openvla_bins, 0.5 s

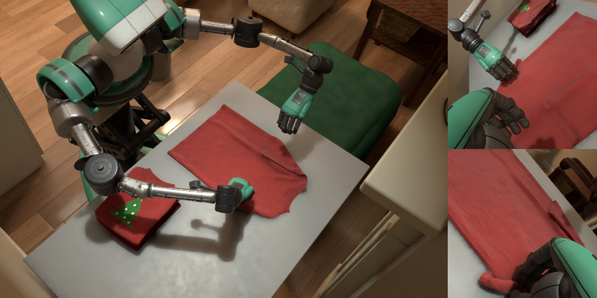R 31 164 1287, -1 59 81, 41 -74 54, 6, tips 15 36 125, 21 57 125, 4 57 125, -12 57 122, -28 61 109. L 212 -84 1337, 0 60 80, 67 -60 45, 28, tips 15 -26 124, 21 -68 125, 4 -68 125, -12 -68 122, -28 -70 109. Base. Camera 1952, 5 -56 -83

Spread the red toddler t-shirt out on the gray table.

129 127 129 128 128 128 0 128 132 128 128 121 127 128 123 128 128 122 128 128 123 128 128 128 128 128 128 128 74 128 128 128 128 128 128 128 128 128 128 128 128 128 128 128 128 128 128
